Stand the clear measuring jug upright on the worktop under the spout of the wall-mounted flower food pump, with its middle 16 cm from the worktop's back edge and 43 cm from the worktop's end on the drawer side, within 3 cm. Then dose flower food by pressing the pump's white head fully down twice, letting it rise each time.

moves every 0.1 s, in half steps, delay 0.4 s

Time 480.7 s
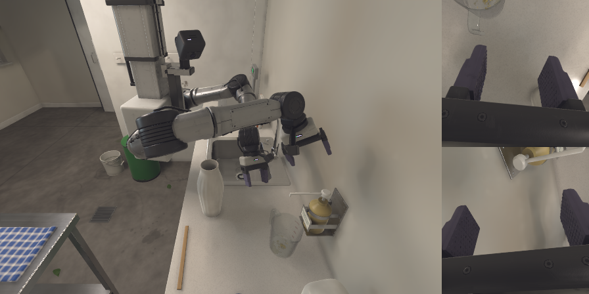C533 R564589374552585489417553518094e463556354 L532638397516585449405500470060e521575498

hold
hold
hold
hold
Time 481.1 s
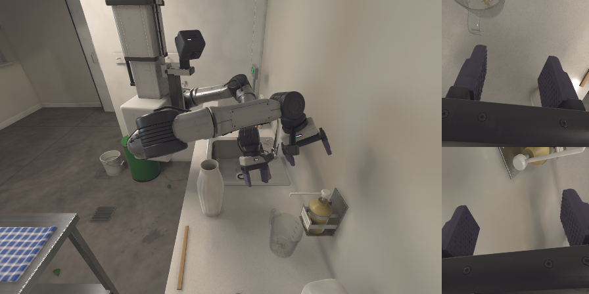C533 R564589374552585489417553518094e463556354 L532638397516585449405500470060e521575498

hold
hold
hold
hold
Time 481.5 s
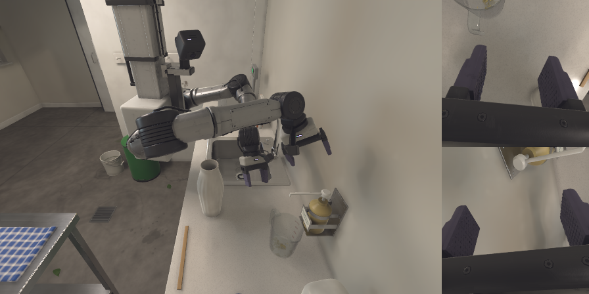C533 R564589374552585489417553518094e463556354 L532638397516585449405500470060e521575498

hold
hold
hold
hold
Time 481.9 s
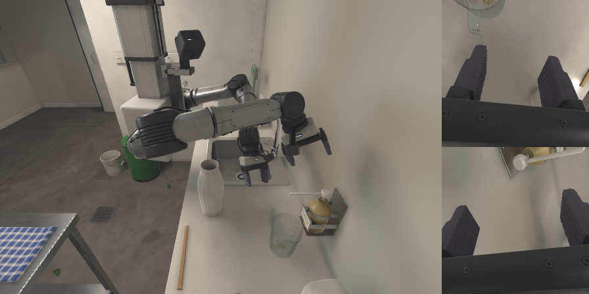C533 R564589374552585489417553518094e463556354 L532638397516585449405500470060e521575498

hold
hold
hold
hold
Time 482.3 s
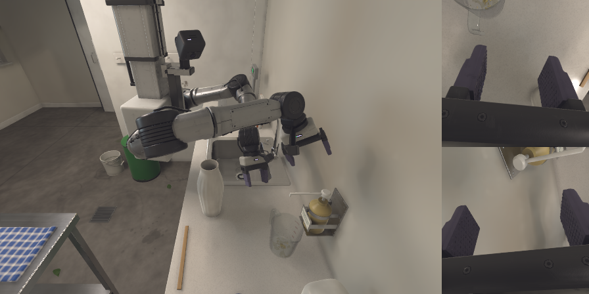C533 R564589374552585489417553518094e463556354 L532638397516585449405500470060e521575498

hold
hold
hold
hold
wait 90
done
